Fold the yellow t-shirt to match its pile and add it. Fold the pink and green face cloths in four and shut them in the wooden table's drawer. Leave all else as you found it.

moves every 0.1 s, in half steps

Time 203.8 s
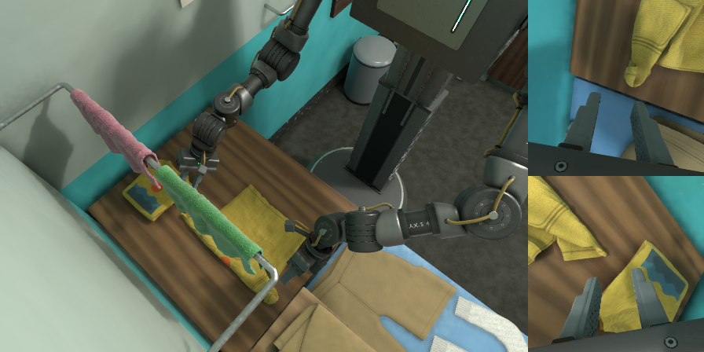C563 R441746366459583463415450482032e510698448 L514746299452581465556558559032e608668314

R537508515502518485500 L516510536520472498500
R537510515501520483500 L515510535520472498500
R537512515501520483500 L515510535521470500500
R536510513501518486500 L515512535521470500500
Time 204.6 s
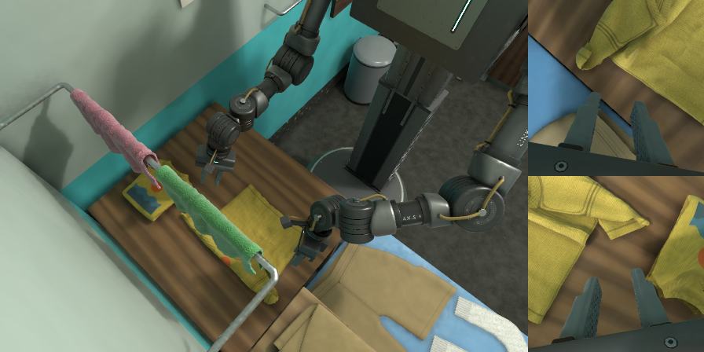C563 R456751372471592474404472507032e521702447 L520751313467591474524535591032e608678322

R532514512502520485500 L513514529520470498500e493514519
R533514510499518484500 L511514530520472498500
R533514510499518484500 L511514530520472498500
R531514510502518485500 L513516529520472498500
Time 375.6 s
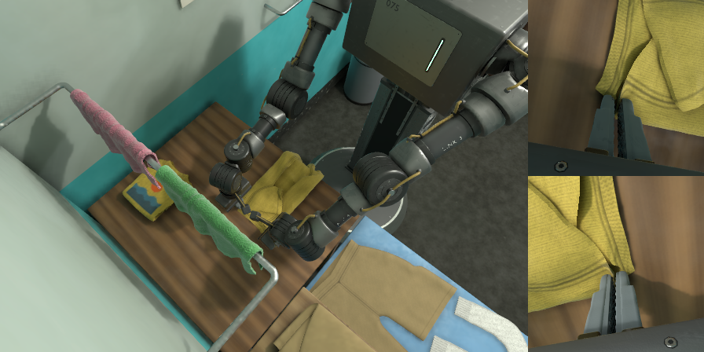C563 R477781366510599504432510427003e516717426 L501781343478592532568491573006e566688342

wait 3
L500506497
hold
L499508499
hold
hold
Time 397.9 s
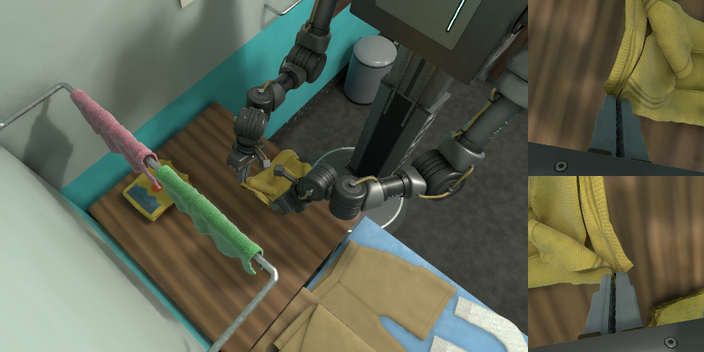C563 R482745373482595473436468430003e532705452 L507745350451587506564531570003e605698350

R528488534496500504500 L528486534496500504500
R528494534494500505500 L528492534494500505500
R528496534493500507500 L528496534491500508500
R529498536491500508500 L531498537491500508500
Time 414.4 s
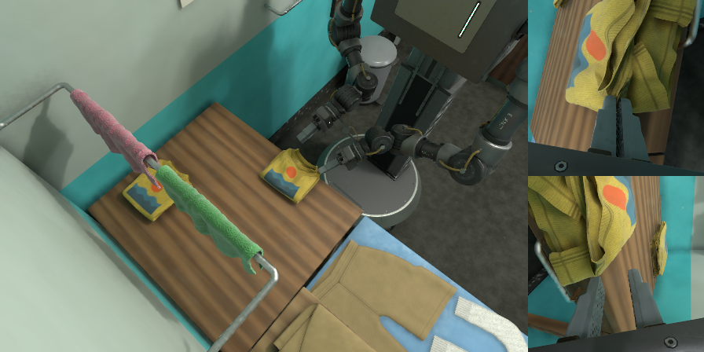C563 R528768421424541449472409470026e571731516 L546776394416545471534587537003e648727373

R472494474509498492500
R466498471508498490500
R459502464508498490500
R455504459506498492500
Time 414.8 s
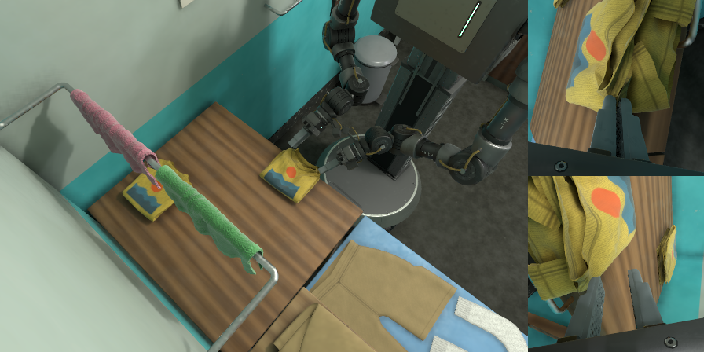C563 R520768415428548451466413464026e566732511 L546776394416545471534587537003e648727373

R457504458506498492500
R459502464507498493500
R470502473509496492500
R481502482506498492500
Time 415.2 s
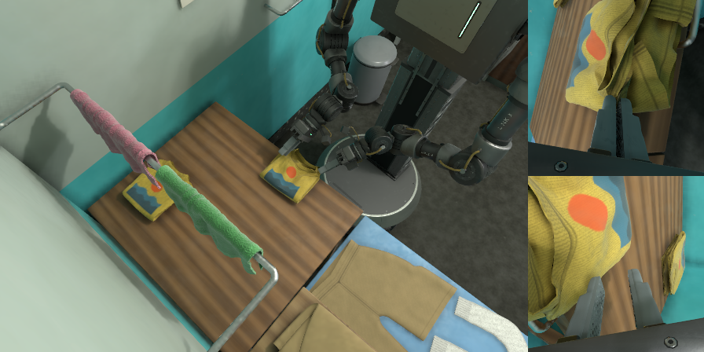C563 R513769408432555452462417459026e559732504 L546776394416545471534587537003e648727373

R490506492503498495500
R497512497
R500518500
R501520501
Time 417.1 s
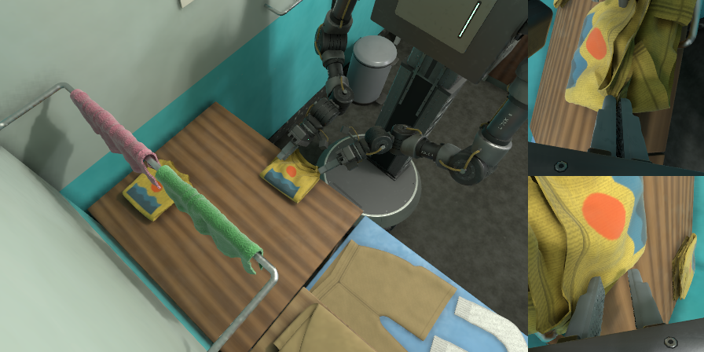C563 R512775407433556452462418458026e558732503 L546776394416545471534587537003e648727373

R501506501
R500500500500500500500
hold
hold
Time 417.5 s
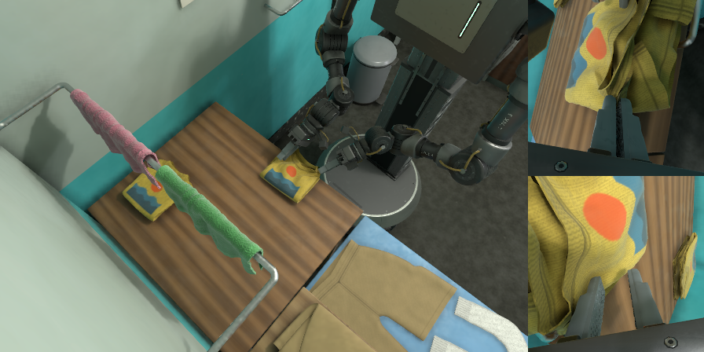C563 R512775407433556452461418458025e558732503 L546776394416545471534587537003e648727373

hold
hold
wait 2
R503502503 L503500503
R507500507 L507500507
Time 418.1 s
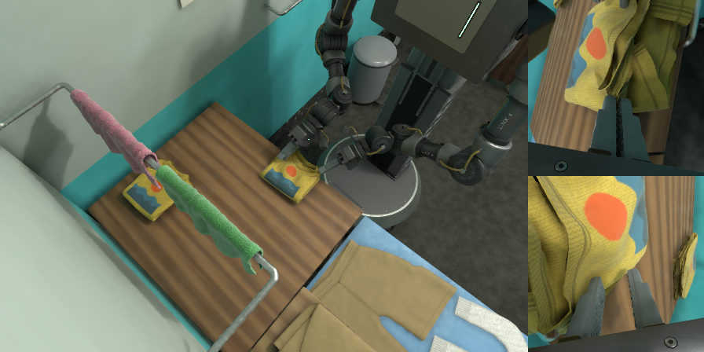C563 R512775407433556452461418458025e559732503 L546776395416545471534587537003e648727373

R508500509 L508500509
R508500509 L508500509
R508502509 L507500507
R507502507 L507498507
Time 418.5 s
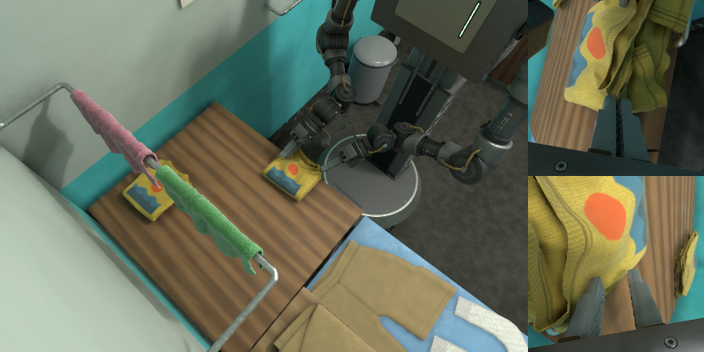C563 R514775409433556452461418458025e560732505 L548777396416545471534587537003e649728374

R507502507 L507498507
R507500510 L508500509
R507500510 L507500510
R508502509 L507500510
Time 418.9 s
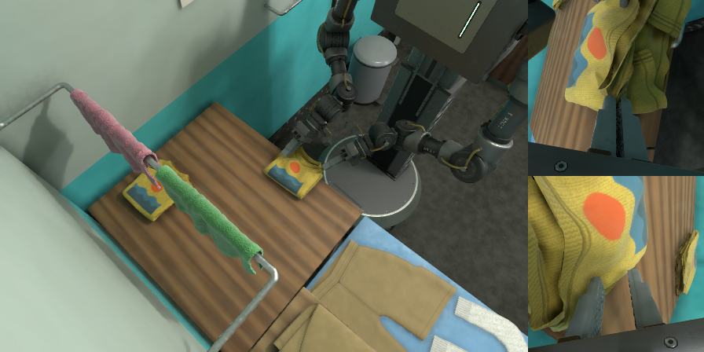C563 R516775411433556452461418458025e560732507 L549776398416545471534587537003e650728375

R508502509 L507500507
R507502507 L508500506
R504502504
L501500501
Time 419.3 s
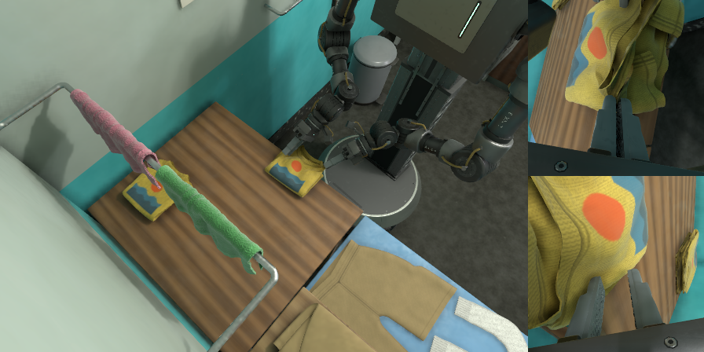C563 R517775412433556452461418458025e561732508 L551776399416545471534587537003e651729376

hold
hold
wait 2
R497500497 L496500496
R495500494 L493500493
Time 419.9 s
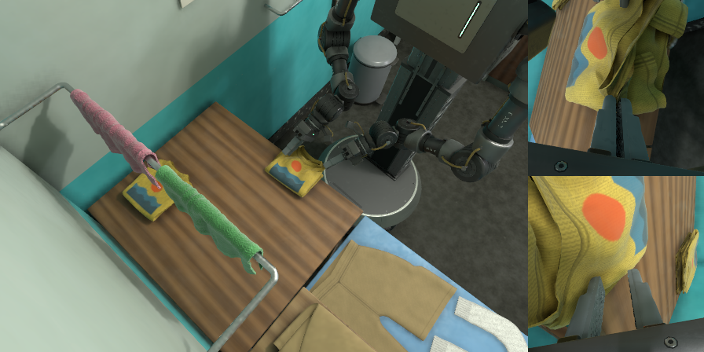C563 R516775412433556452461418458026e561732508 L550776399416545471534587537003e650729376

R492502491 L492500491
R491502490 L492500491
R491500490 L492500491
R491500490 L492500491
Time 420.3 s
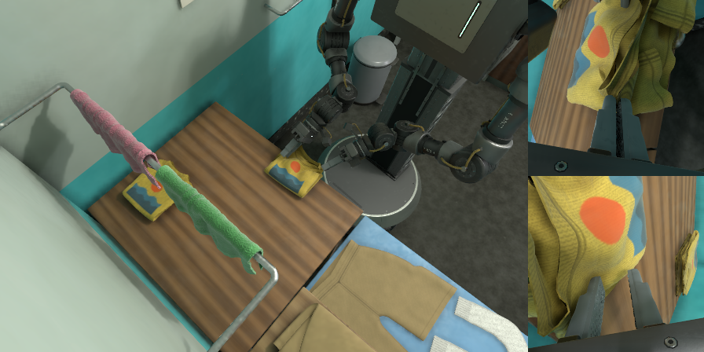C563 R515775410433557452461418458025e560732506 L548776397416545471534587537003e649728375

R491502490 L492500491
R491502490 L492500491
R491502490 L492500491
R489500491 L492500491
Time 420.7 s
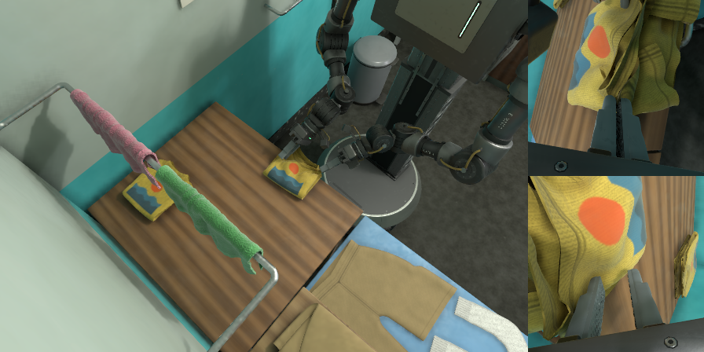C563 R513775408433556452461418458025e559732504 L547776395416545471534587537003e649728374

R489500491 L492500491
R492502491 L492500491
R495502494 L495500494
hold
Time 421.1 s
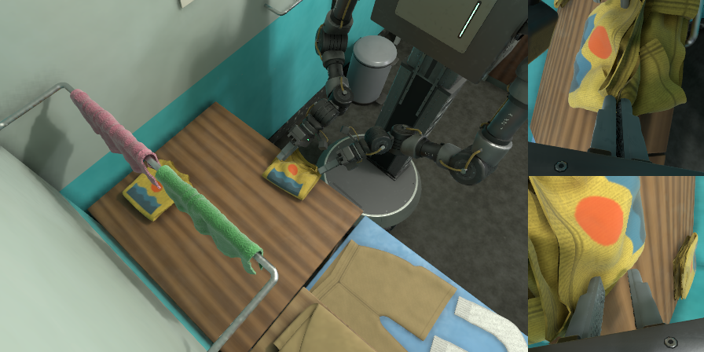C563 R512775407433556452461418458025e559732503 L546776394416545471534587537003e648728373

hold
hold
hold
hold
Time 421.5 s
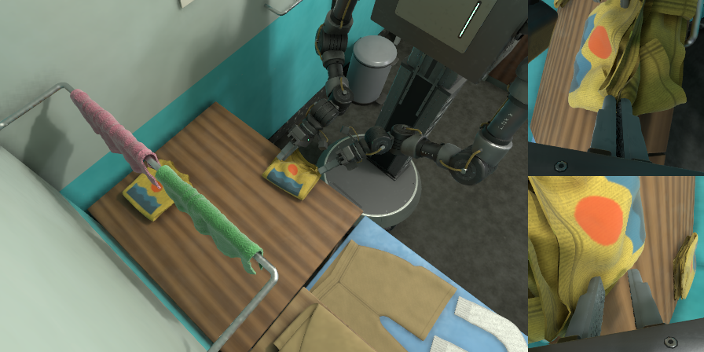C563 R512775407433556452461418458025e558732503 L546776394416545471534587537003e648728373

hold
L497502500
hold
hold
L500500500
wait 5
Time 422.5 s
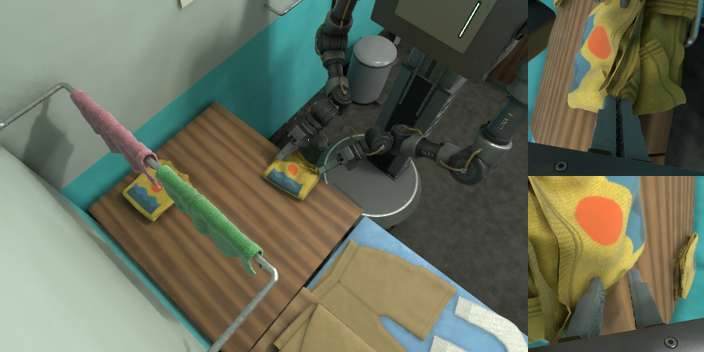C563 R512775407433556452461418458025e558732503 L545776394416545471534587537003e648728373

R501486501499498501500
R504472504496498501500
R508472509496496501500
R513480515496496501500
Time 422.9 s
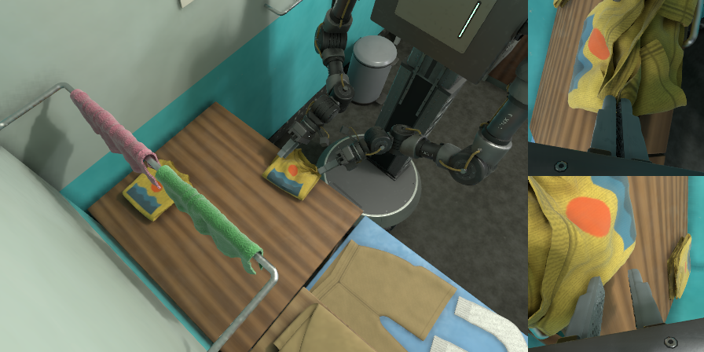C563 R513771408433555450462417459026e558732506 L545777394416545471534587537003e648728373

R522488521491496502500
R527494527490494504500
R532498536488492505500
R537498542488492505500
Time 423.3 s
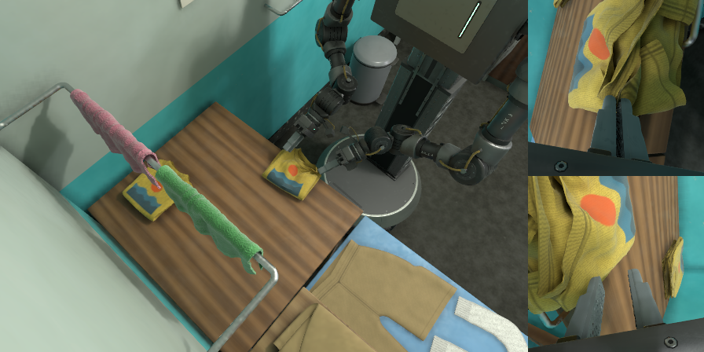C563 R518770413434550444466414463026e559731515 L545777394416545471534587537003e648728373

R539498543490494504500
R535498539490494504500
R528504531491494505500
R521508524493494504500
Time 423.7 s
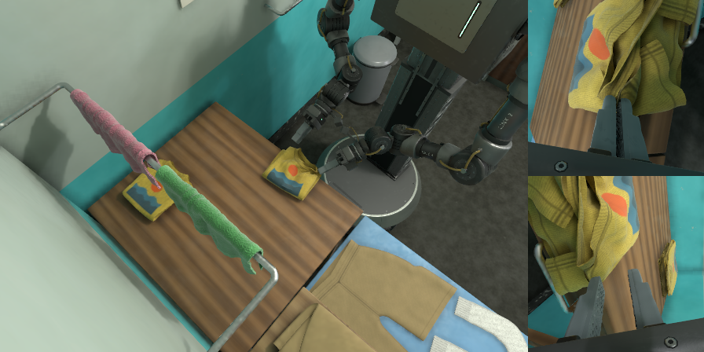C563 R525770422435544437471410468026e562728526 L545776394416545471534587537003e648728373

R520516519494496503500e499494520
R516520518494496503500
R513526515494496503500
R511526512494496503500
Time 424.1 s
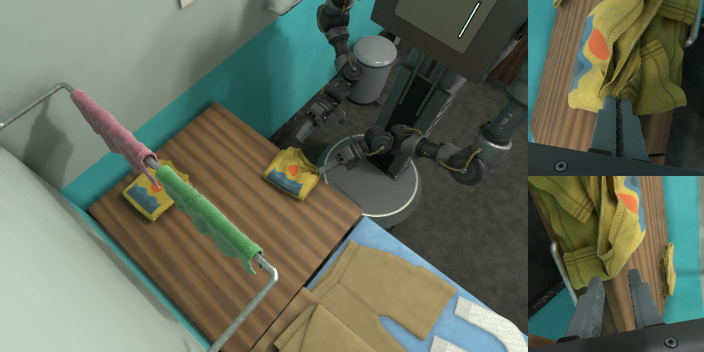C563 R529774426437539433473408471026e562727529 L545777394416545471534587537003e648728373

R507518507
hold
hold
hold
R496504498499500501506
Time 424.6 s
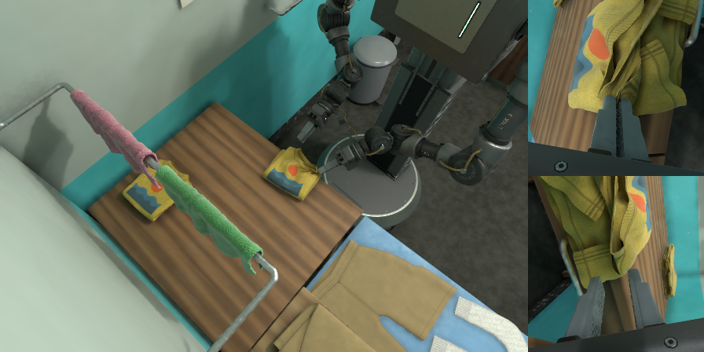C563 R530776426437538432474408472026e562727530 L545777394416545471534587537003e648728373

R492510497497500503500
R490512495497500503500
R489510494497500503500
R489508491
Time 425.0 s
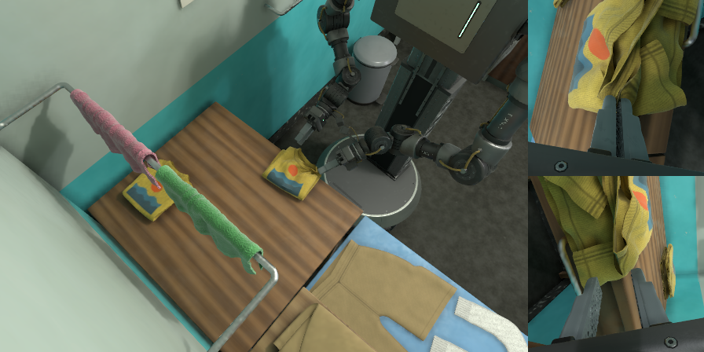C563 R528778426436535431476406474032e562728528 L545777394416545471534587537003e648728373

R489506491499498501500
R489502491
R488502489499500501500
R487500485
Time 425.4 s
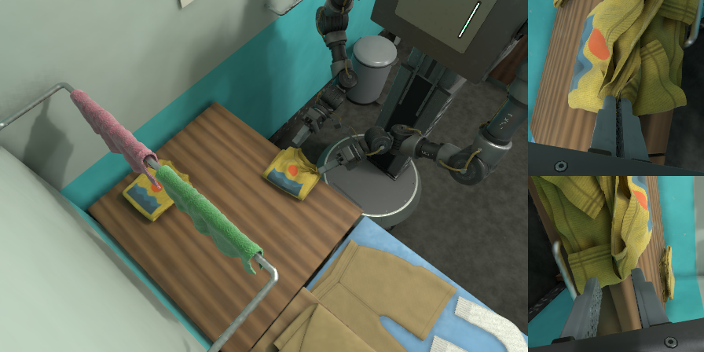C563 R525779423437534431477406475032e561728526 L545777394416545471534587537003e648728373

R487500485
R485500484
R484500482
R480500481
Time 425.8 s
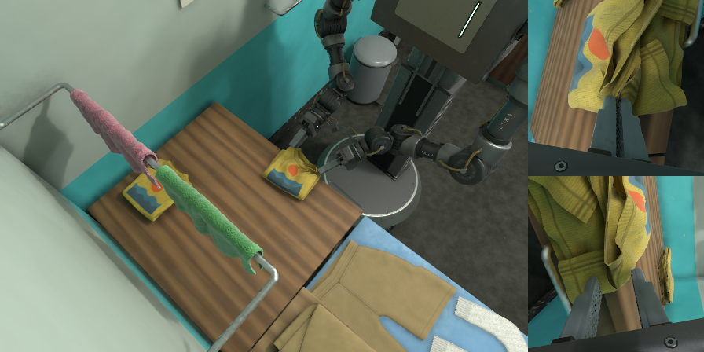C563 R522779420436534431477406475032e559729523 L545777394416545471534587537003e648728373

R481500482
R489500488
hold
hold
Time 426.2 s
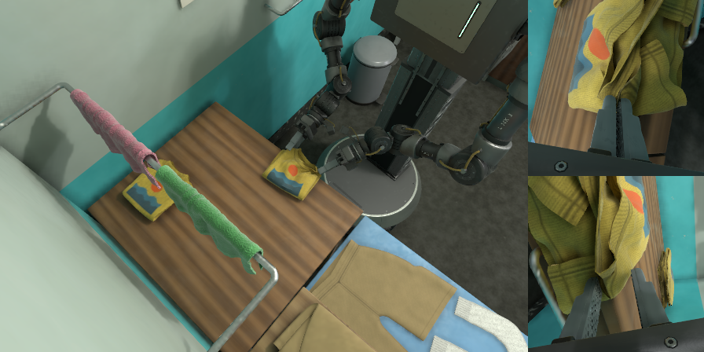C563 R520779417436534431477406475032e558729521 L545777394416545471534587537003e648728373

hold
R500500500
R500500500501500499468
R500498500
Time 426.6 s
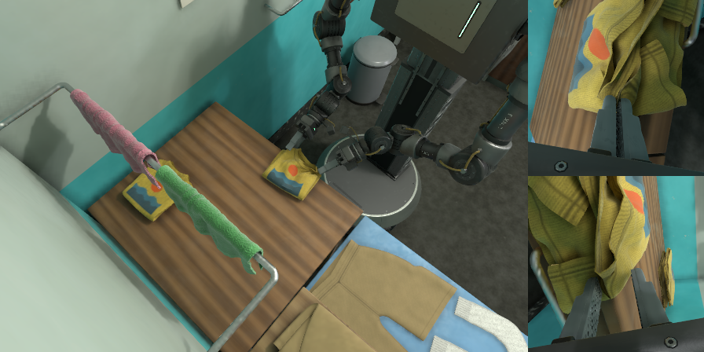C563 R520779417437535431477406475027e558729521 L545777394416545471534587537003e648728373

R500496500501500499500
hold
R503498500501500499500
R503498500
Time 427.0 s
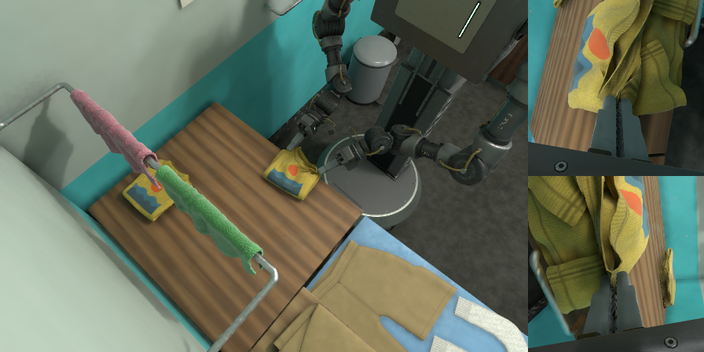C563 R520778417437536431476407474004e557729522 L545777394416545471534587537003e648728373

R501496501501500499500
R500496500501500499500
R500498500501500499500
R500498500501500499500
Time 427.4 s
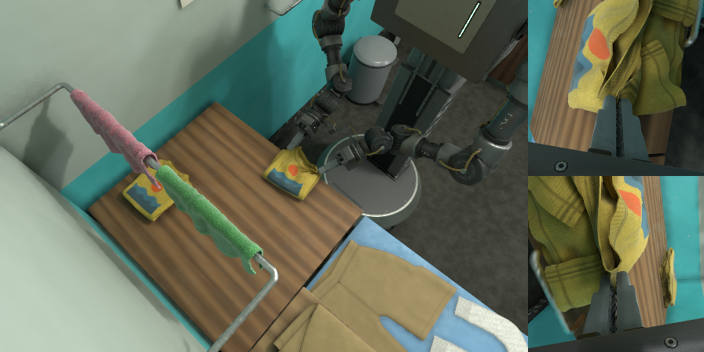C563 R520778418437537431475407473004e557729522 L545777394416545471534587537003e648728373

hold
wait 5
R500498500
hold
hold
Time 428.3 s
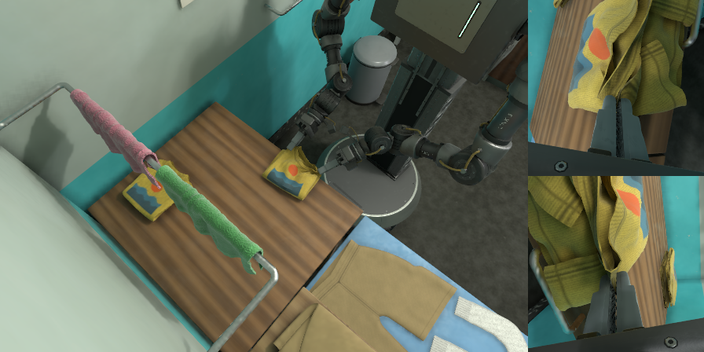C563 R520777418437537432475407472004e557729522 L545777394416545471534587537003e648728373

hold
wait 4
R492484491506500495500 L495482491501500499500
R485468484512500489500 L488466484504500496500e490486468
R480460478515500487500 L484460479504500496500
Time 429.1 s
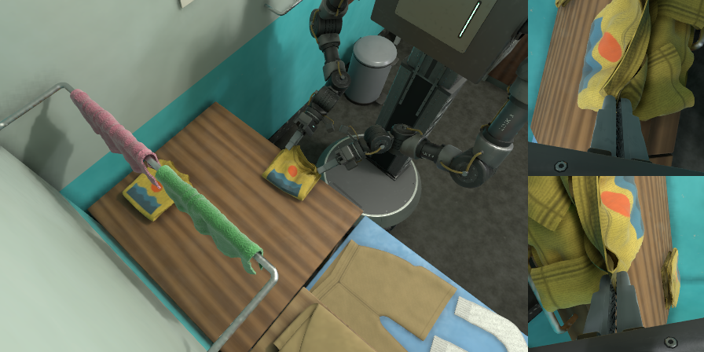C563 R518773416439544434470410467004e555728522 L544772392417547472535585538003e647726370

R479462476515500487500 L480462478504500496500
R479462473515500487500 L480460478504500496500
R479462473513500488500 L477460475504500496500
R475462472512500489500 L477460472506500495500
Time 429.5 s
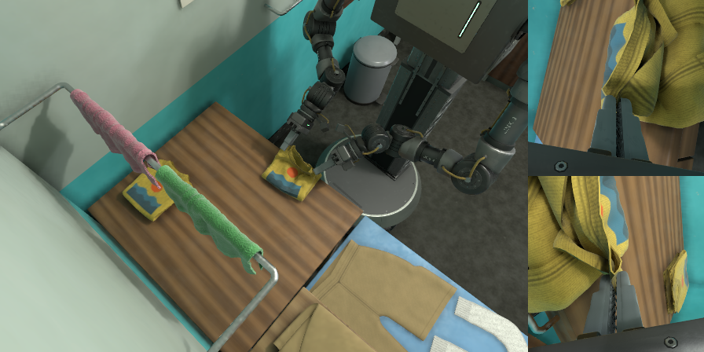C563 R513765410444556439462417459004e548728518 L539764387418551473538583541003e645723364

R473462470510500491500 L473460470507500493500
R471460467509500492500 L472458469509502492500
R471460464508500490500 L472458466509502492500
R469462466508500490500 L469460463509500492500
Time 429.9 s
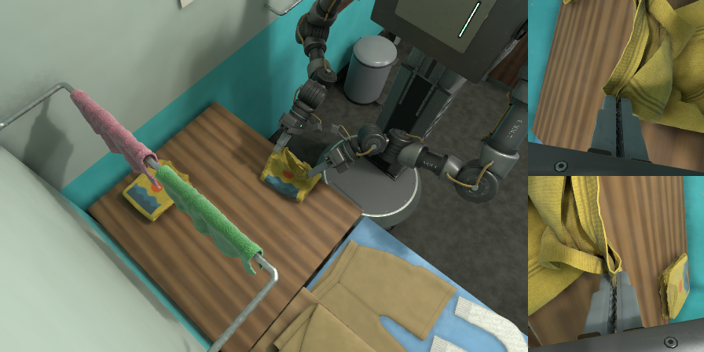C563 R507757403448564443457423453004e542727510 L533755380421557477543578546003e642718356

R469466466509500492500 L467464463509500492500
R468472464509500492500 L465470461509500492500
R467478463509500492500 L467476463509500492500e484490491
R468484461509500492500 L467482463509500492500e479492497
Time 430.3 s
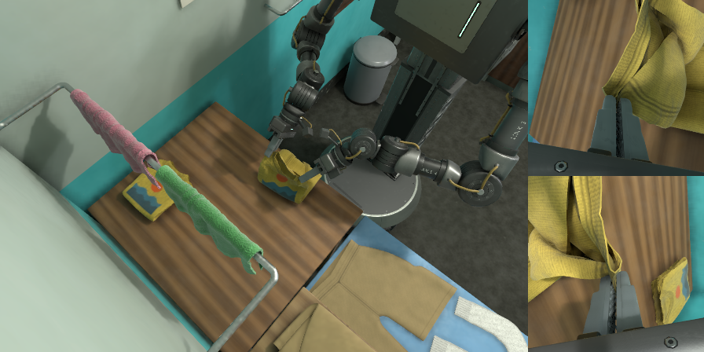C563 R500751395452570448453429449004e538726501 L526749372425563480547572551003e639716353

R468486461509500492500 L465486461509500492500
R467490463509500492500 L465492461510502491500
R467492463509500492500 L465494461510502491500
R465494461509500492500 L465494461509500492500
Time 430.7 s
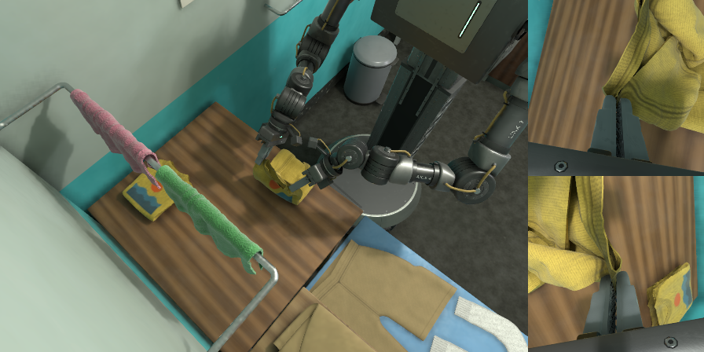C563 R493749387456576452448435444004e541727487 L518747363429569485551565556003e633714354

R467496463509500492500 L465496461509500492500
R468496464509500492500 L465496461509500492500
R468496464507500493500 L468498464509500492500
R469500466507500493500 L471500464507500493500
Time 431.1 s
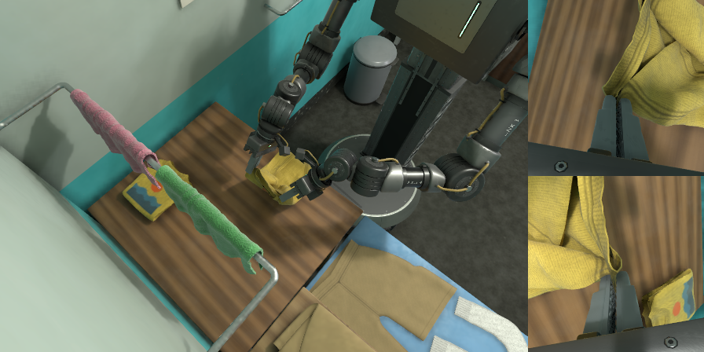C563 R486749379461581457445442440004e541724473 L511747355433573490555559560003e624710354

R472502469506500495500 L471502467506500495500
R475504469504500496500 L471506467504500496500
R473508470504500496500 L472508469504500496500
R473510470504500496500 L473510467506500495500
